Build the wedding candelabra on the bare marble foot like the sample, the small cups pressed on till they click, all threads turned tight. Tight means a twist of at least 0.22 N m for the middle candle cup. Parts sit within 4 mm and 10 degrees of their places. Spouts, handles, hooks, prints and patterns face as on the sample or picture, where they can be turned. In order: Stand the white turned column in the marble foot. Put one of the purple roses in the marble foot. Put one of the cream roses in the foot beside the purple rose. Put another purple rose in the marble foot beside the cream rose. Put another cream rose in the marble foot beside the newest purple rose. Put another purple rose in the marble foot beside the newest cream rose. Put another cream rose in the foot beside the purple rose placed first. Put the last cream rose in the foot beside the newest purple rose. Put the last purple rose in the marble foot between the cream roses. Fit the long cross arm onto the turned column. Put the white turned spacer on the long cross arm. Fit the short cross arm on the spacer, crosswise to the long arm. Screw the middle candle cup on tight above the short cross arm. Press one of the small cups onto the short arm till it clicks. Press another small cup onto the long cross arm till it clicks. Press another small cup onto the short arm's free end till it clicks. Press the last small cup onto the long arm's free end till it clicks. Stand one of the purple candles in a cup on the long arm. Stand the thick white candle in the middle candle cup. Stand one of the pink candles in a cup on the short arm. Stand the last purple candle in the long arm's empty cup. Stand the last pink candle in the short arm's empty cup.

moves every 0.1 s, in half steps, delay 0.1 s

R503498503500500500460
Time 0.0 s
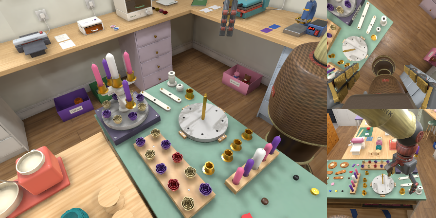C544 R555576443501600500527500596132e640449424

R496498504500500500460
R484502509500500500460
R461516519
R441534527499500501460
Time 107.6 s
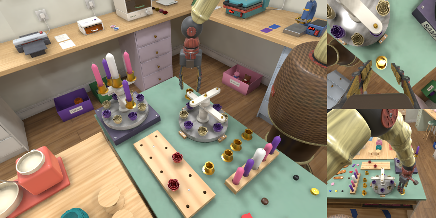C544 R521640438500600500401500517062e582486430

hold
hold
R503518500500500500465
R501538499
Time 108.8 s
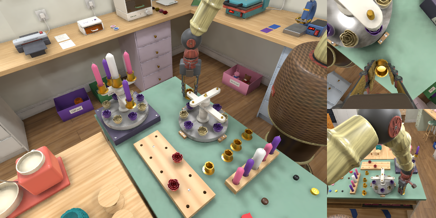C544 R521651438500600500401500517036e577493431

R501450501500498500500
R503424497499484501500
R508412488500468500500
R509408475500462500500
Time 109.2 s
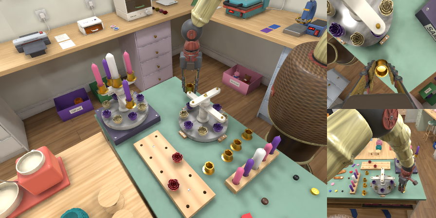C544 R521640437500600500400500509036e581487430

R509412466500462500500
R511418458500462500500
R513424450500460500500
R515428444499460499500
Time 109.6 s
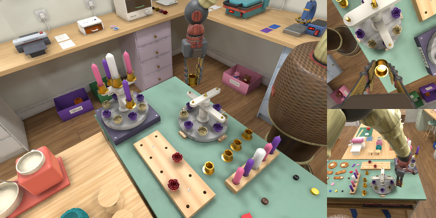C544 R523622429499600500402499480036e592475425

R518434438499462499500
R518440432499462499500
R519448428500460500500
R519458423500460500500
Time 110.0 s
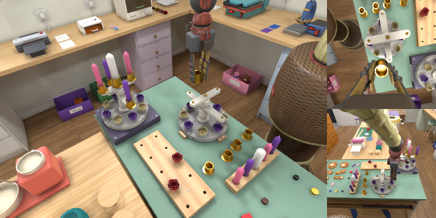C544 R526609415500600500412500452036e601467419

R521468420499462499500
R521484425499466499500
R519498434499468499500
R513510455499476499500
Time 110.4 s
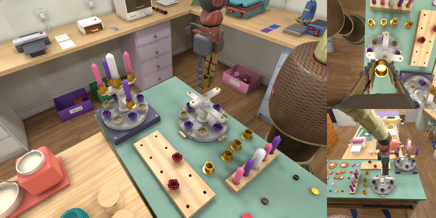C544 R530605398500600501429501430036e606464412

R506514478499486501500
R504508496
R504498501
hold
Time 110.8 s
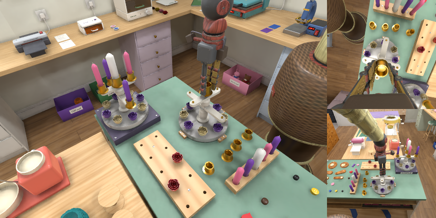C544 R531608393500600500436500423036e605465409

R503494500500500500500
hold
hold
hold
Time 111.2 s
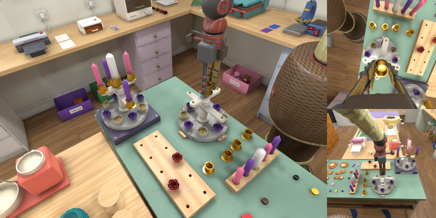C544 R531607393500600500436500423036e605465409

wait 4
R503496503
R502498504
R502500504
R501504501
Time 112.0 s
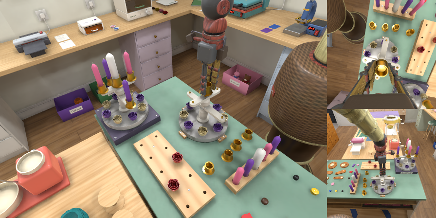C544 R531608393500600500436500423036e605465409

R503506500
R504506501
R503506503
R503506503
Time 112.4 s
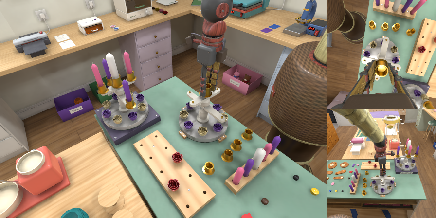C544 R531610393500600500436500423036e604466408

R503506503
R503508503
R503510503
hold
